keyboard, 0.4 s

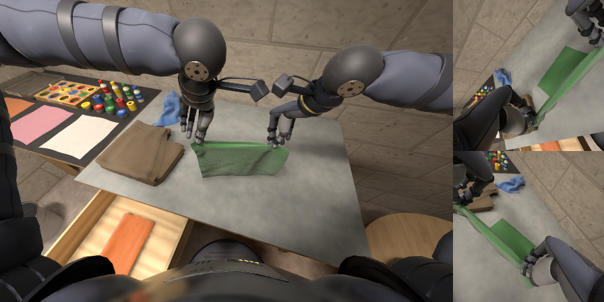R 134 323 277, -8 95 -29, -26 26 93, 0, tips 17 39 124, 22 53 126, 8 49 126, -13 48 121, -28 49 110. L -73 297 270, -28 91 -30, -4 -32 -95, 0, tips 17 -38 125, 22 -50 126, 8 -47 126, -12 -46 121, -27 -49 109. Base. Head 0 53. Camera 1368, 0 79 61, 100 0 0

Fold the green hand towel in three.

R> f20 w35 q4 L> a1 f21 w21 q4
